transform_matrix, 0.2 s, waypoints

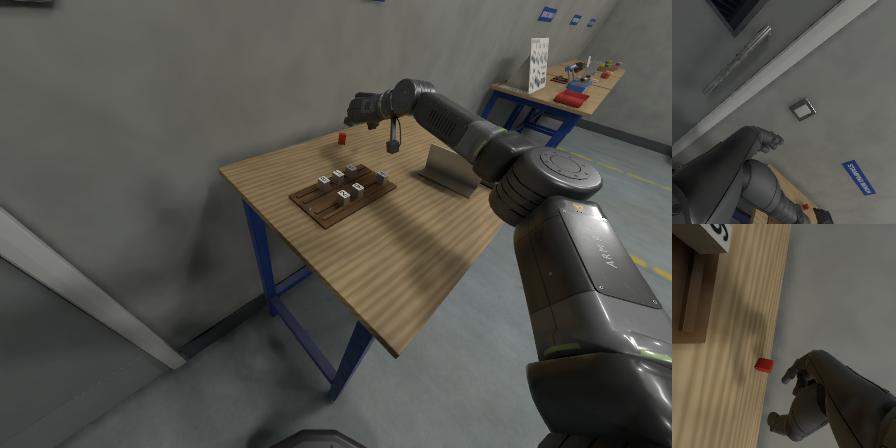R 816 -399 72, 67 -42 -61, 52 85 0, 28, tips 15 17 124, 15 77 125, 7 44 74, -10 40 66, -22 39 60. L 416 147 349, 64 -76 -5, -73 -63 25, 96, tips 15 12 123, 21 -106 124, 4 -106 125, -13 -107 122, -28 -104 102. Base. Camera 204 -36 351, 62 -33 -71, -38 -92 10
right matrix: -0.523 0.525 0.672 0.816 0.320 0.851 -0.416 -0.399 -0.790 -0.003 -0.613 0.072; gripper: 0.028; thumb: 0.015 0.017 0.124; index: 0.015 0.077 0.125; middle: 0.007 0.044 0.074; ring: -0.010 0.040 0.066; little: -0.022 0.039 0.060
left matrix: 0.221 -0.734 0.643 0.416 0.122 -0.633 -0.765 0.147 0.967 0.248 -0.050 0.349; gripper: 0.096; thumb: 0.015 0.012 0.123; index: 0.021 -0.106 0.124; middle: 0.004 -0.106 0.125; ring: -0.013 -0.107 0.122; little: -0.028 -0.104 0.102
base: 0.000 0.000 0.000

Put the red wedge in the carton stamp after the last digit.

right matrix: -0.531 0.487 0.694 0.838 0.294 0.873 -0.388 -0.366 -0.795 -0.002 -0.607 0.070; index: 0.015 0.076 0.125; little: -0.021 0.039 0.060
left matrix: 0.222 -0.734 0.642 0.416 0.124 -0.632 -0.765 0.148 0.967 0.249 -0.050 0.349
